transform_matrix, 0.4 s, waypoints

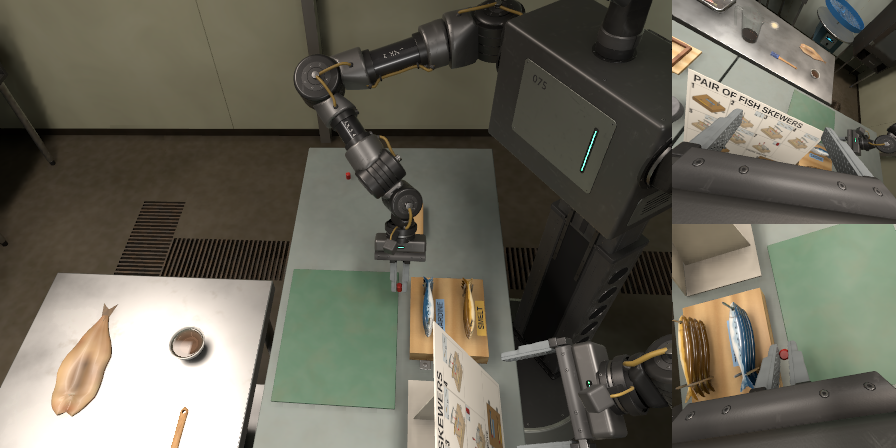R 422 -66 98, 27 40 -87, 83 -55 0, 13. L 488 349 416, 60 -47 -64, -42 -87 25, 110. Base. Camera 788 520 1164, -24 -59 -77, -88 46 -8
right matrix: 0.484 0.832 0.272 0.422 0.728 -0.555 0.402 -0.066 0.485 0.004 -0.874 0.098; gripper: 0.013
left matrix: 0.677 -0.421 0.603 0.488 -0.122 -0.873 -0.473 0.349 0.726 0.247 -0.642 0.416; gripper: 0.110
base: 0.000 0.000 0.000

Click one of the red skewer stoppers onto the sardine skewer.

right matrix: 0.086 0.995 0.054 0.413 0.871 -0.101 0.480 0.001 0.483 0.006 -0.876 0.124; gripper: 0.000
left matrix: 0.677 -0.422 0.603 0.488 -0.122 -0.872 -0.474 0.349 0.726 0.247 -0.642 0.415
